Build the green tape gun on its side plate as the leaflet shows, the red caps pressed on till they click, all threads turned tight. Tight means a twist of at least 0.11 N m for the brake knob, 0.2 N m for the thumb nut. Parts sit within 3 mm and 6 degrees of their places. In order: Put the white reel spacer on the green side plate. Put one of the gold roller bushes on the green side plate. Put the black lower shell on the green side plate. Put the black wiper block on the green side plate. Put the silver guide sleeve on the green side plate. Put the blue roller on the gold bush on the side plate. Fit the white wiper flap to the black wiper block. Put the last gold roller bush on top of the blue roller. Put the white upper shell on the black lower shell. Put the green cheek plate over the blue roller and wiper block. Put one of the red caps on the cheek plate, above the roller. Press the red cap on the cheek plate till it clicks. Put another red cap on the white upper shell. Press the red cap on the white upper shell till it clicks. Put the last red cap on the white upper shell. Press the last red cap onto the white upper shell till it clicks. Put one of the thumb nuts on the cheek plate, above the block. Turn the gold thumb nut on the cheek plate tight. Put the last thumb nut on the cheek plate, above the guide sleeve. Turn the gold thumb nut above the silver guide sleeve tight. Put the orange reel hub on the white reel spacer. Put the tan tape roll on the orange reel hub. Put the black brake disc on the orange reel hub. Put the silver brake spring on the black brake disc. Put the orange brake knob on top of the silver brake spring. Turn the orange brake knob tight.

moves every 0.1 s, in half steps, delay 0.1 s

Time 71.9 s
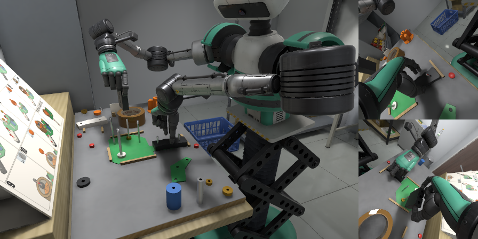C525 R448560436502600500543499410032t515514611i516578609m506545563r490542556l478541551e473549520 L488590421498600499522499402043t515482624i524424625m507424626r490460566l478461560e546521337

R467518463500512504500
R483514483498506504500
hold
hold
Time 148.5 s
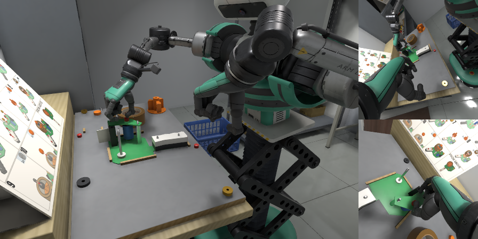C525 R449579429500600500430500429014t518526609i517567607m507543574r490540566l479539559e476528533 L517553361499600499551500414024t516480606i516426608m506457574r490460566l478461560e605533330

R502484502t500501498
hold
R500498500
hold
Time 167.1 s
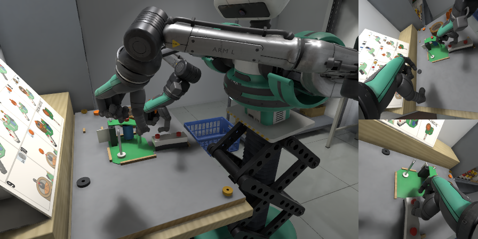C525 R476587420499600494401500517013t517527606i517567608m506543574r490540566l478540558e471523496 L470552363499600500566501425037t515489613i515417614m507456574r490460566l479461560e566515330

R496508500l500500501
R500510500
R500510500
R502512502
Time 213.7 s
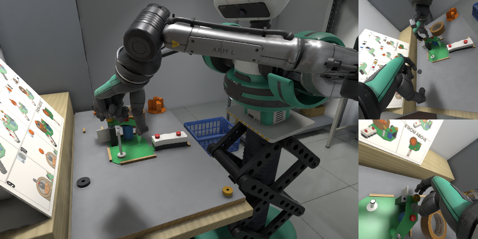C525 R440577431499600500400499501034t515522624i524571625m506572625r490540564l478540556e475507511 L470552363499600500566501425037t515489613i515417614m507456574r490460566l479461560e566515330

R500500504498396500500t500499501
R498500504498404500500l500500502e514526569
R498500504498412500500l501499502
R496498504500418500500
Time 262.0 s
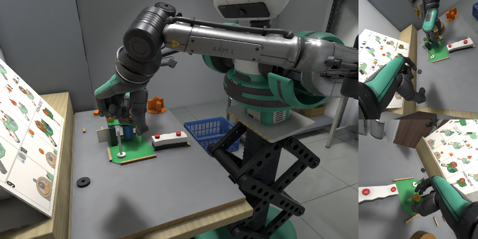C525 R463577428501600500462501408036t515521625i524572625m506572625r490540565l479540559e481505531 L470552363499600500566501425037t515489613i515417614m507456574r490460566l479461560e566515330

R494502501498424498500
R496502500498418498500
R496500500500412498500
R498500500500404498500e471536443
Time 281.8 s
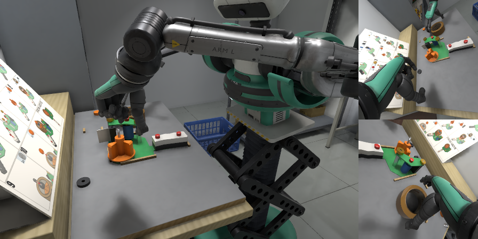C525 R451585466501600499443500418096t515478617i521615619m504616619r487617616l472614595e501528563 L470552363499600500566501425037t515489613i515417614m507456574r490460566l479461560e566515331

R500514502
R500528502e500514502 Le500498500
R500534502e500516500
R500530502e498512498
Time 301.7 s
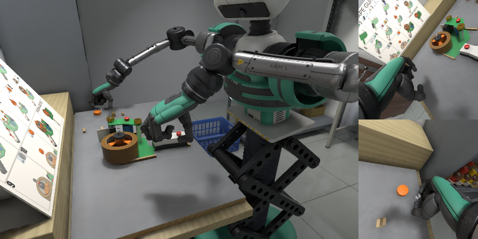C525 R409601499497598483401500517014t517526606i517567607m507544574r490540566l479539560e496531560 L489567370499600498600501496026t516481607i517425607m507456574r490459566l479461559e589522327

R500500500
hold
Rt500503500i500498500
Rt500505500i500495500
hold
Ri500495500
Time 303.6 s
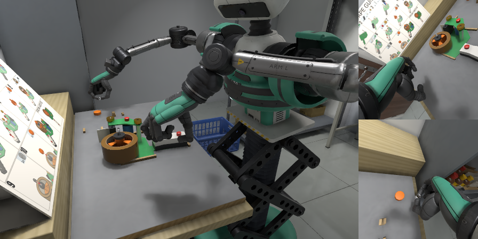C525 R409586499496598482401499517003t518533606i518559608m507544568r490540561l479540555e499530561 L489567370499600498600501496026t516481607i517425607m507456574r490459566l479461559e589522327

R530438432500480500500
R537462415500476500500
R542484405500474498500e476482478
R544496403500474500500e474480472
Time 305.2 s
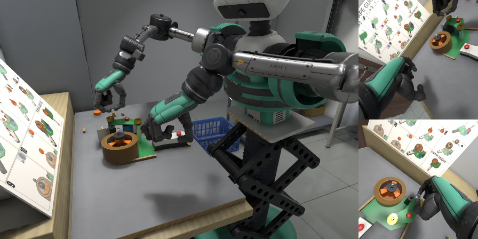C525 R446571421510599486416501446003t517533606i518559608m507544568r490541560l479540554e475515524 L489567370499600498600501496026t516481607i517425607m507456574r490459566l479461559e589522327

R534510427498480500500
R522516450498486500500i501496498m500500499r499501499
R510512475i501497498
hold
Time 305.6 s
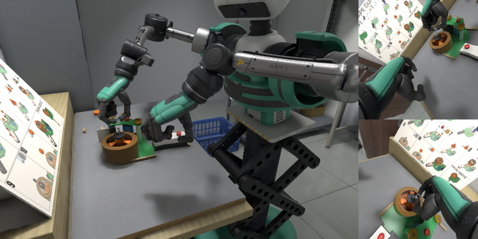C525 R452574407512598487424501436003t517533606i518559608m507544568r490541560l479540554e473516514 L489567370499600498600501496026t516481607i517425607m507456574r490459566l479461559e589522327

Ri500497499
hold
R500502502m500500501r500500501
R498508502500500502500
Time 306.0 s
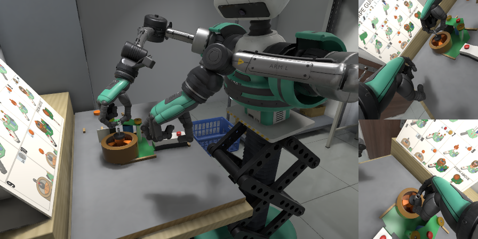C525 R452574407512598486423500436003t517533606i518559608m507544567r490542560l479540554e473516514 L489567370499600498600501496026t516481607i517425607m507456574r490459566l479461559e589522327

R494512503
R496514504500500502500
R498514502
R500516500
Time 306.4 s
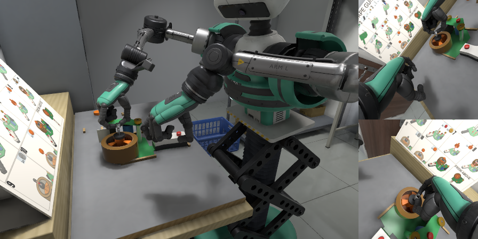C525 R451576407511599486424499436003t517533606i518559608m507544568r490542560l479540554e472517515 L489567370499600498600501496026t516481607i517425607m507456574r490459566l479461559e589522327

R500520500
R500522500
R500520500
R500512500
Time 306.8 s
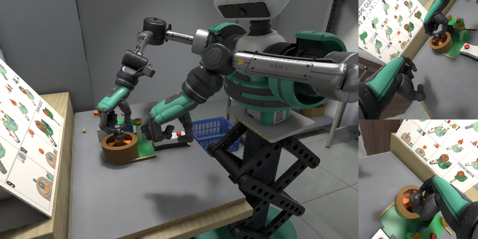C525 R451580407510599486424499436003t517533606i518559608m507544568r490542560l479540554e472519514 L489567370499600498600501496026t516481607i517425607m507456574r490459566l479461559e589522327

hold
hold
R502498500i500498499
R500496500t500500499i500499500
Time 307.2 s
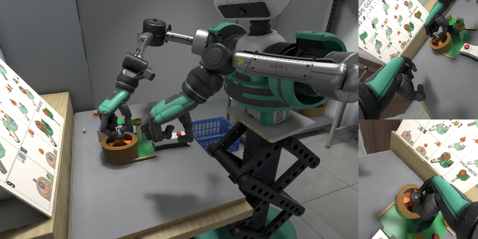C525 R451582407510599486424499436003t517533606i518559608m507544568r490542560l479540554e472520514 L489567370499600498600501496026t516481607i517425607m507456574r490459566l479461559e589522327

R500494500t500499500i500501500
R500492500t500498500i500501500
R500484502t500498500i500502499e502488498
R500478502t500497501i500503500e504484502 Le502496500
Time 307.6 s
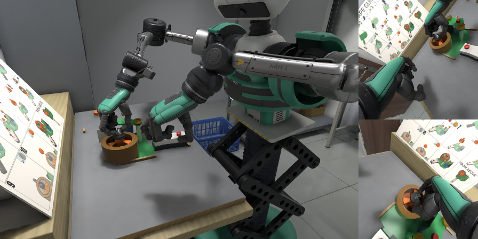C525 R451580407510599486423499436005t517532606i518560608m507544568r490542560l479540554e472519514 L489567370499600498600501496026t516481607i517425607m507456574r490459566l479461559e589522327

R502484500t500495501i499506500m500500501r500500501l500500501
Rt500497500m500500503r500499503l500499502
Rm500500504r500498503l500499504
Rm499500504r500499503
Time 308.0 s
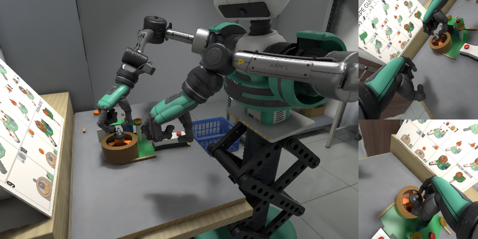C525 R451578407510599486423499436012t517528607i517566608m507544571r490540563l478539556e472517514 L489567370499600498600501496026t516481607i517425607m507456574r490459566l479461559e589522327

Rl500500501
Rt500498504i500504505m499500505r500501501
Rt500488514i500516515m499505524
Rt499473518i502529517m499528545r500500501l501500500
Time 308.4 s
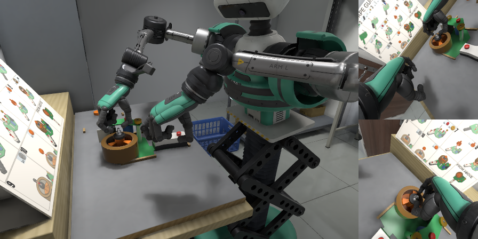C525 R451578407510599486424499436018t518525611i517572615m506543580r490541564l478539558e472517514 L489567370499600498600501496026t516481607i517425607m507456574r490459566l479461559e589522327

Rt499466513i505532510m500552546l501500501
Rt499473504i506522501m500553528r500500501l501500502
Rt498486498m502538508r500500501
Rt499494498i503503499m501518500
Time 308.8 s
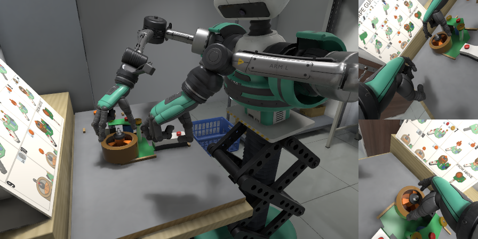C525 R451578407510599486423499436092t517492624i522603625m505594626r490540565l479539559e472517514 L489567370499600498600501496026t516481607i517425607m507456574r490459566l479461559e589522327

Rt499497499
Rm500503500
R497490506t500510501i500497500m500494500
R490466517t500516501i500491500m500488500
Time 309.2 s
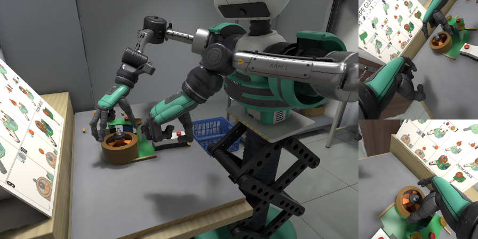C525 R451577407510599486424499436096t515489623i524602625m506605625r490540566l479539560e472517515 L489567370499600498600501496026t516481607i517425607m507456574r490459566l479461559e589522327

R481452537502500502500t500515501i500490500m500488500
R466468565504500502500t500512500m500488500
R454488588504500502500i500493499m500488500e518504570
R450498596504500502500t499507500i500489500m500488500e522510572
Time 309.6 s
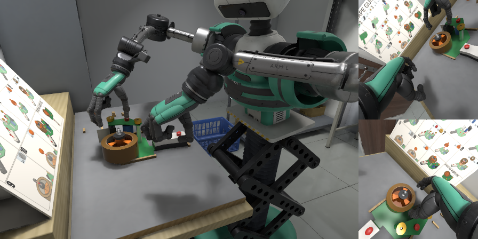C525 R444571420509599488423499436068t515507624i524591625m506589625r490540566l479539560e475516526 L489567370499600499600501496026t516481607i517425607m507456574r490459566l479461559e589522327

R450500596506500503500t500506500i500490500m500495500e524512570
R452504596506500503500t500504500i500495500m500496500e525516564
R450500596506500504500t500502500i500500499m500499500e527516561
R450500596506500504500t500506500i500498500m500495500r500500498l500500498e527516555
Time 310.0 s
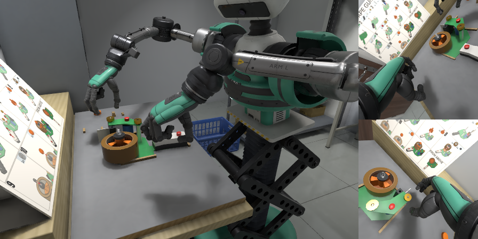C525 R433571441506599491424499436055t515512624i524582625m506582625r490540566l479539560e481520540 L489567370499600498600501496026t516481607i517425607m507456574r490459566l479461559e589522327

R450500596506500503500t499500500i500499500m500499500r500499500l501500500e528514551 L500498500
R449502598506500503500r500500501l500500501e528514545
R449502598506500503500t500498500r500500501l500500501e529514541
R450502596506500504500m500501500e525514534
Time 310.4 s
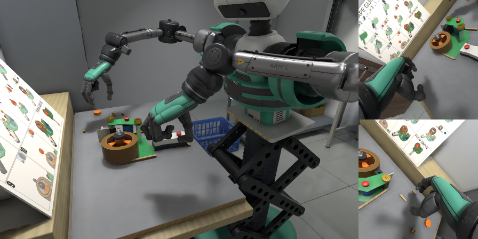C525 R422571462504600495424500435053t515513624i524581625m506580625r490540566l479539560e488523550 L489567370499600498600501496026t516481607i517425607m507456574r490459566l479461559e589522327

R452506594e524514528
R452518592504500502500
R457536583504500502500
R466566563504500502500
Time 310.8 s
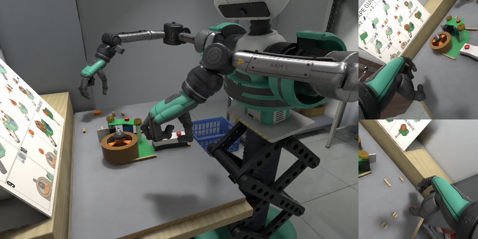C525 R412575481502600497424499435053t515513624i524581625m506581625r490540566l479539560e492526555 L489567370499600498600501496026t516481607i517425607m507456574r490459566l479461559e589522327

R478580542504500502500
R490576521
R497554506
R502526500
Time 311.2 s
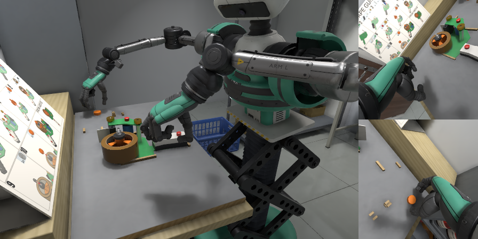C525 R409590487501600499424500435053t515513624i524581625m506581625r490540566l479539560e492531555 L489567370499600498600501496026t516481607i517425607m507456574r490459566l479461559e589522327

R502506500
hold
hold
R500510500500500502500t500505500i500496500m500495500
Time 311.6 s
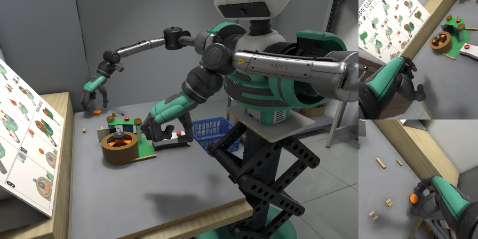C525 R409591487501600499424500435053t515513624i524581625m506581625r490540566l479539560e492531556 L489567370499600498600501496026t516481607i517425607m507456574r490459566l479461559e589522327

R500520500t500510500i500490500m500490500
R500522500t500512500i500488500m500488500
R500518500t500511500i500488500m500488500
R500510500t500509500i500495500m500495500
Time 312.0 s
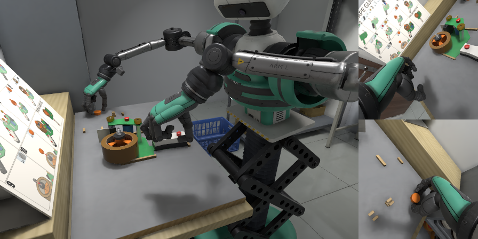C525 R409596487500600499424499435030t515524624i524569625m506569625r490540566l479539560e492532555 L489567370499600498600501496026t516481607i517425607m507456574r490459566l479461559e589522327

Rt500503500i500495500m500495500
Rt500502499i500499499m500498499
Rt501507498i499496499m500496498r500500498l500500498
Rt501513496i499494498m500494497r500500497l501500497
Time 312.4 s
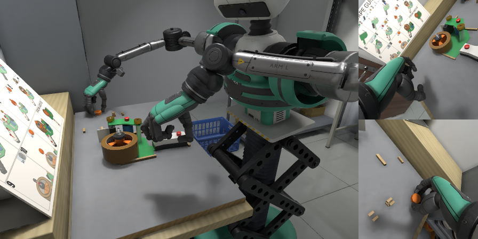C525 R409596487500600499424499435027t515525624i524567625m506566625r490540566l478539559e492532555 L489567370499600498600501496026t516481607i517425607m507456574r490459566l479461559e589522327

hold
Rt501514497i499493499m500493498r500500497l501501497
R500494500r500500497
R500470500l500500498
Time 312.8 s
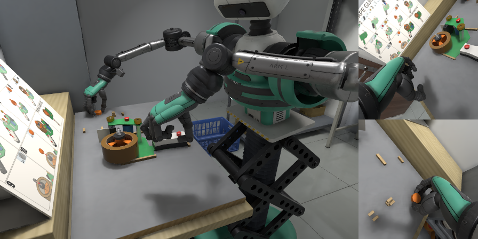C525 R409596487500600499424499435025t515526624i524567625m506566625r490540562l479540556e491532555 L489567370499600498600501496026t516481607i517425607m507456574r490459566l479461559e589522327

R500442498i499493498r500500497l500500498e502484502
R503414494500498500500e504476502
R507400487502492500500r500501497l500501498e500476498
R517404465500480500500e493474491
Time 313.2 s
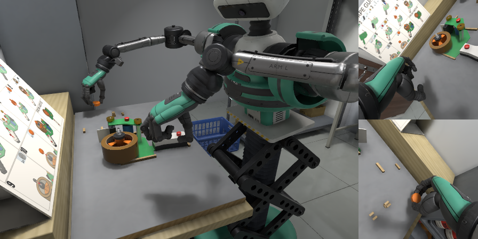C525 R409582486500600499425499434025t515526624i524566625m506565625r490540559l479540554e492529556 L489567370499600498600501496026t516481607i517425607m507456574r490459566l479461559e589522327

R529424442500466498500e487480483
R541452421500454498500r500501498l500501498e476486474
R548478410500446498500e471490465
R550492404500442498500e469492461
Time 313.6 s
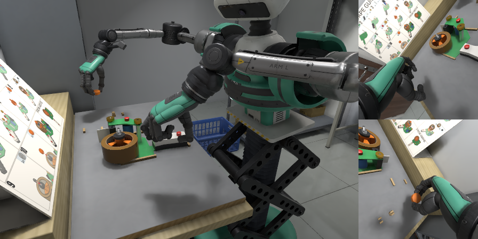C525 R416569473500600499445500416025t515526624i524566625m506565625r490541557l478541552e490525553 L489567370499600498600501496026t516481607i517425607m507456574r490459566l479461559e589522327

R550496404500442500500r499501499
R552500404500444500500
R552500404500444498500
R553500402500442498500e462496430
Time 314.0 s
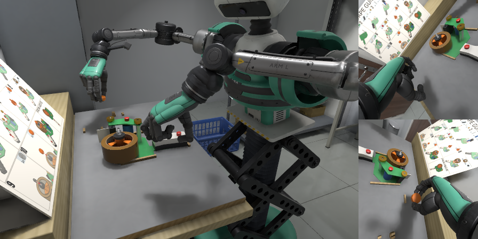C525 R429568450501600501490501400025t515526624i524566625m506565625r490542556l478542551e480524539 L489567370499600498600501496026t516481607i517425607m507456574r490459566l479461559e589521328

R551500402498442500500e462496423
R550500404498444500500
R552500404500444500500
R552498404500444500500
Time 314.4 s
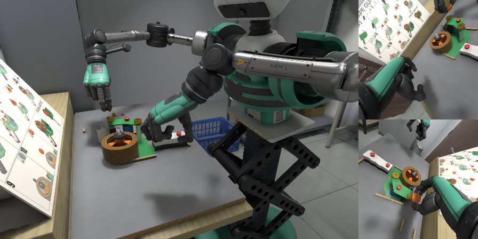C525 R439568431501600501528500404025t515526624i524566625m506565625r490542556l478542551e474524527 L489567370499600498600501496026t516481607i517425607m507456574r490459566l479461559e589522327

R550500406498446498500e481506394
R546500414498450498500e491502397
R538500427500458500500e498500405
R529498448498470502500
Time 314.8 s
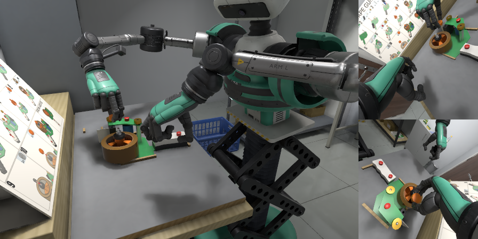C525 R449568412501600501562500422025t515526624i524566625m506565625r490542556l478542551e470525504 L489567370499600498600501496026t516481607i517425607m507456574r490459566l479461559e589522327

R517498469498482500500
R507498487500492500500
hold
hold
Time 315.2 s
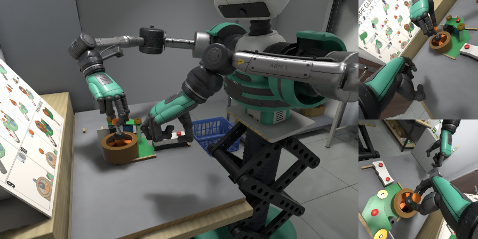C525 R452568406501600501571500430025t515526624i524566625m506565625r490542556l478542551e471525494 L489567370499600498600501496026t516481607i517425607m507456574r490459566l479461559e589522328

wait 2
R500508500
R500516498498500500500
R500516500
R500512500
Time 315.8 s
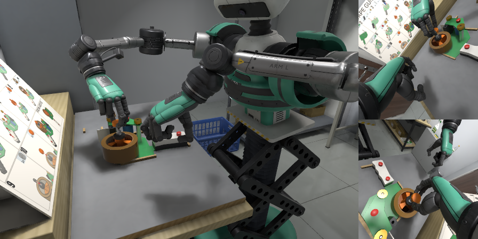C525 R452570406501600500571499430025t515526624i524566625m506565625r490542556l478542551e470527494 L489567370499600498600501496026t516481607i517425607m507456574r490459566l479461559e589522327

R500510500
R500510500
R500506500
hold
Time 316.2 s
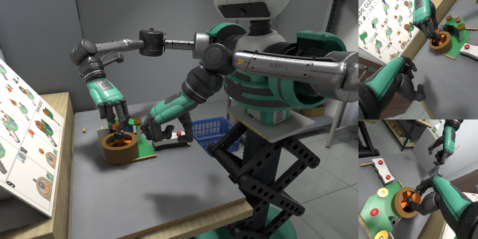C525 R452572406501600500571499430024t515527624i524566625m506565625r490542556l478542551e470528494 L489567370499600498600501496026t516481607i517425607m507456574r490459566l479461559e589522327

hold
R500502500500522500500
R500502500500548500500
R500500502500574500500e502472574
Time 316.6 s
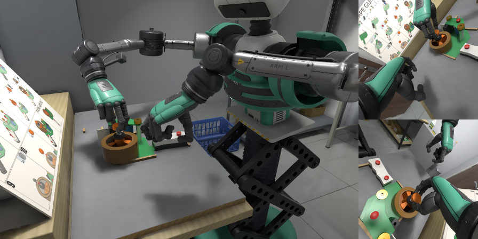C525 R452572406501600500563500422024t515527624i524566625m506565625r490542556l478542551e470528496 L489567370499600498600501496026t516481607i517425607m507456574r490459566l479461559e589522327

R500500502500594500500
R502500500498596500500e513442561
R502500500498590500500e521422536 Le500500500
R502500498498584500500
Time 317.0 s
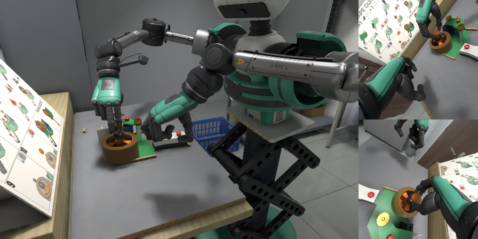C525 R452573406501600500503500400024t514527624i524566625m506565625r490542556l478542551e471519510 L489567370499600498600501496026t516481607i517425607m507456574r490459566l479461559e589522327

R502500498500582500500e533408491
R504500498500580500500
R504500498500582500500
R502500500500584500500t504513496r500501500e516468457
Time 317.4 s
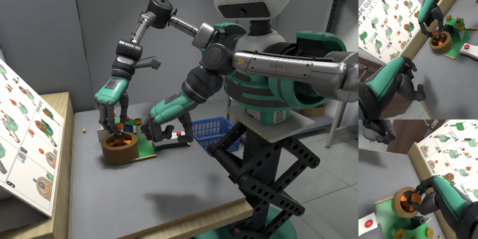C525 R452573406501600499446500416024t513527624i524566625m506565625r490542556l478542551e478501509 L489567370499600498600501496026t516481607i517425607m507456574r490459566l479461559e589522327

R502500498500588500500
R502500498502598500500
R502500498502604500500
R502500496502608502500e501522414
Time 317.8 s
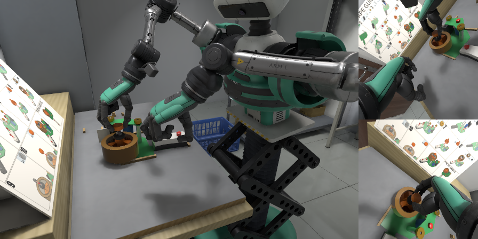C525 R452573407500600499405500469024t515527624i524566625m506565625r490543556l478542551e481495498 L489567370499600498600501496026t516481607i517425607m507456574r490459566l479461559e589522327

R502500498502608500500
R502500498502608498500
R502500498502608498500
R502500498502608500500e505566420
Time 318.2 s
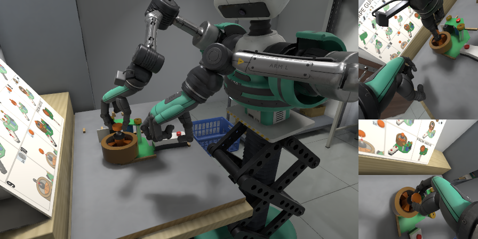C525 R452573407499600499411499546024t515527624i524566625m506565625r490543556l478542551e483499480 L489567370499600498600501496026t516481607i517425607m507456574r490459566l479461559e589522327

R500500498500608500500e494600431 Le500502500
R500502500500608498500
R502502502502592496500e530544432
R502500502502552496500
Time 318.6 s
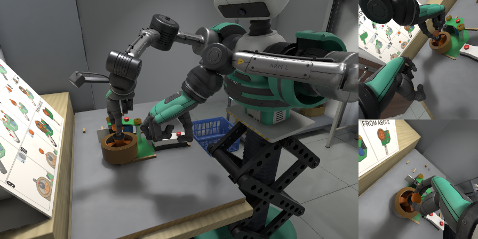C525 R452573406498600500475499597024t515526624i523565625m506565625r490543556l478542551e485517461 L489567370499600498600501496026t516481607i517425607m507456574r490459566l479461559e589522327

hold
R502500502t503512498i500496499m500496499
Rt503509498i500497499m500498499
R502500502500498500500t502506499i500498500m500499500
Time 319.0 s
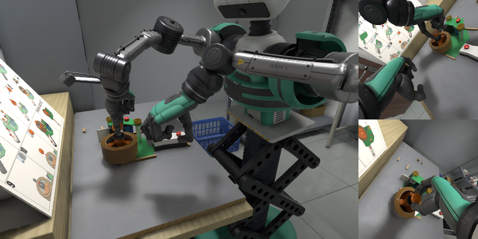C525 R452573406499600500482499598024t515526624i524565625m506564625r490543556l478542551e486517459 L489567370499600498600501496026t516481607i517425607m507456574r490459566l479461559e589523327

R500500502500494500500t500501500i499500500m500499500
R500500502500488500500t499500500i499501500m500501500
R500500502500480498500t499499500i500501500m500502500e489502515
R500500500500462498500t499499500i500502500m500503500e479504532
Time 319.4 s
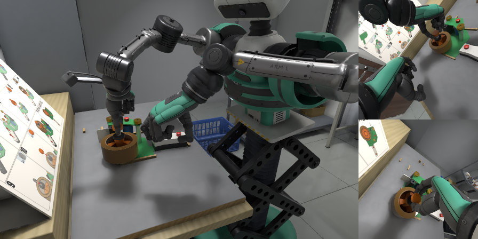C525 R452573406499600500474499596027t515524624i523567625m506566625r490543556l478542551e485517461 L489567370499600498600501496026t516481607i517425607m507456574r490459566l479461559e589522327

R500500500500432500500t499498500i500503500m500503500e465504555
R500500500498406500500t500494500i500507500m500508500r500499502l500499502e466476571
R500496500498396500500r500497504l500499503
R502498502500394500500t500497500i500505500r500498506l501497504
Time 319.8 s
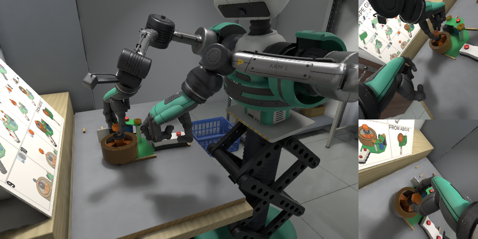C525 R451573406499600499429500570036t515521624i523571625m506571625r490542557l478541552e480515470 L489567370499600498600501496026t516481607i517425607m507456574r490459566l479461559e589522327

R502500502500396500500r500499504l501499505
R500498502500396500500m500501500
R500498502500396500500r500500502l500500503
R500498502498396500500r500500502e484512597
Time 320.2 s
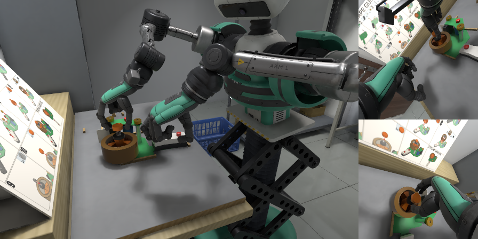C525 R452573406499600500400499500041t515519624i523575625m506575625r490540562l478540557e475511489 L489567370499600499600501496026t516481607i517425607m507456574r490459566l479461559e589522327

R500500502498394498500r500500502l500500502
R500500502498396498500r500500502e495524582
R498500500498400498500r500500502
R498500500498404500500r500500502l501500501
